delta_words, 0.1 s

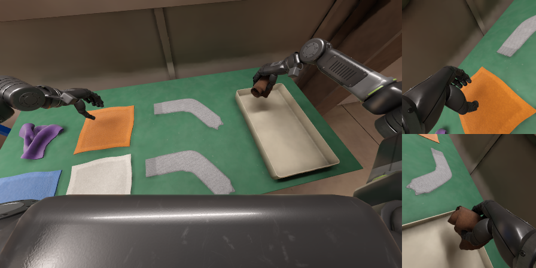R 281 449 496, 0 100 0, -79 0 62, 24, tips 15 26 124, 21 65 125, 4 65 126, -12 60 122, -27 62 109. L -438 444 355, 0 100 0, -10 0 -99, 50, tips 15 -14 124, 21 -79 125, 4 -79 125, -13 -80 122, -28 -82 109. Base. Head 0 60. Camera 1406, 0 88 48, 100 0 0

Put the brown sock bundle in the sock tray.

R right 21 down 29 away 16 cw 7 close 2t500501501i500499500m500501500r500499500l500500500 L right 0 open 1t500500500i500500500m500500500r500500500l500500500 B500500500
